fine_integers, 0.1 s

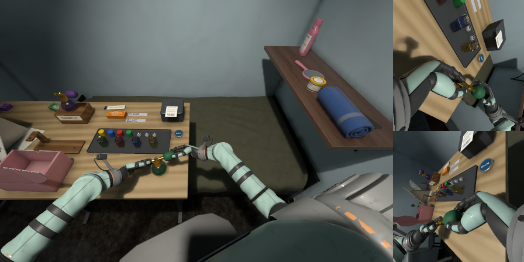R 429 -86 92, 1 100 5, 82 2 -57, 28, tips 14 16 105, 17 57 105, 4 57 105. L 430 10 95, -5 -100 1, -53 3 85, 13, tips 13 -27 104, 20 -53 105, 5 -53 105. Base. Head -24 48. Camera 89 -32 651, 57 -27 -77, -41 -91 2
42943,-8580,9244,-13921,-7217,-7798,2813,1447,1634,10451,1740,5670,10544,407,5744,10480,43014,970,9470,15050,-4800,4000,1347,1267,-2671,10408,2022,-5283,10519,529,-5273,10498,0,0,0,-4205,8372

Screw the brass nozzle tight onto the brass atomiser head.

42936,-8573,9223,-13912,-7216,-7795,1292,1761,4332,9646,1669,3861,9935,405,4870,10114,43074,948,9533,15713,-1210,213,1588,1268,-2562,10409,2022,-5337,10519,528,-5293,10498,-5,-10,-1,-4183,8363
